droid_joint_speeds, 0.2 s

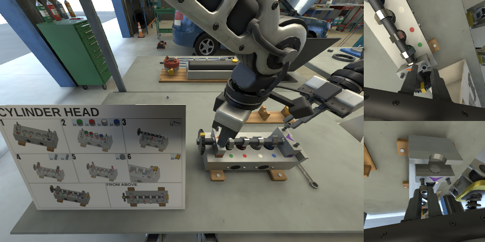R joints 102 79 -99 98 -52 93 -89, 361 -324 167, -19 54 -82, -94 -34 0, 12. L joints 136 -12 -116 95 -40 60 132, 302 -112 173, -1 0 -100, -77 64 0, 26. Torso joints 378. Base. Head 0 47. Camera 120 0 430, 68 0 -73, 0 -100 0

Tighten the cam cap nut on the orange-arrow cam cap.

[-0.05, 0.00, -0.02, 0.02, -0.02, -0.07, -0.03, 1.00, -0.07, -0.07, -0.09, 0.04, -0.06, -0.16, 0.04, 0.76, 0.000, 0.000, 0.000, 0.00, 0.00, 0.00]
